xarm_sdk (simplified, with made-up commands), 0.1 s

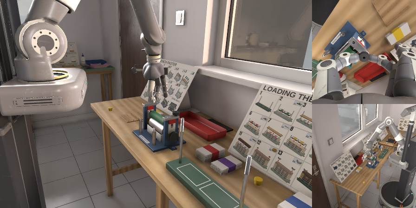R 450 239 149, 4 2 -100, 47 88 4, 22, tips 0 -24 158, 30 94 177, 0 22 160, -30 94 177. Base. Camera 236 -723 463, 21 92 -32, 98 -22 2
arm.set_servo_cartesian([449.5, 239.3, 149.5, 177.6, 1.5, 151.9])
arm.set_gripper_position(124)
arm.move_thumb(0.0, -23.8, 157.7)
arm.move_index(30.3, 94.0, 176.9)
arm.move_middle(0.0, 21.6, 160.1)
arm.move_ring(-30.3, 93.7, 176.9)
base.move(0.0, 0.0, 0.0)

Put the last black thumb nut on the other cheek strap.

arm.set_servo_cartesian([449.6, 239.5, 143.3, 177.6, 1.5, 151.9])
arm.set_gripper_position(39)
arm.move_thumb(0.0, -18.7, 155.5)
arm.move_index(30.3, 93.4, 176.9)
arm.move_middle(0.0, 14.0, 157.1)
arm.move_ring(-30.3, 94.1, 176.4)
